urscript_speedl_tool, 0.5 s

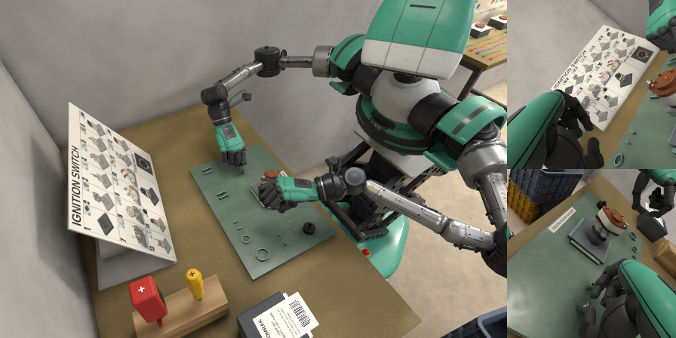R -55 709 674, -3 100 0, 50 1 -87, 5, tips 17 33 106, 18 61 108, 7 44 74, -10 40 66, -21 40 59. L 36 636 445, -59 79 -18, 81 57 -14, 3, tips 18 -34 107, 18 -60 108, 6 -43 74, -10 -40 66, -21 -39 60. Base. Camera 745, 0 74 67, 100 0 0

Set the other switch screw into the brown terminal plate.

speedl(in_tool([0.000, 0.000, 0.000, 0.00, 0.00, 0.00]), a=5) # right
rq_move(255) # right
set_thumb([0.001, -0.001, -0.001]) # right
set_index([0.002, -0.008, -0.002]) # right
set_middle([0.000, 0.000, 0.000]) # right
set_ring([0.000, 0.000, 0.000]) # right
set_little([0.000, 0.000, 0.000]) # right
speedl(in_tool([0.000, 0.000, 0.000, 0.00, 0.00, 0.00]), a=5) # left
rq_move(247) # left
set_thumb([0.000, 0.000, 0.000]) # left
set_index([0.000, 0.000, 0.000]) # left
set_middle([0.000, 0.000, 0.000]) # left
set_ring([0.000, 0.000, 0.000]) # left
set_little([0.000, 0.000, 0.000]) # left
set_base([0.000, 0.000, 0.000])
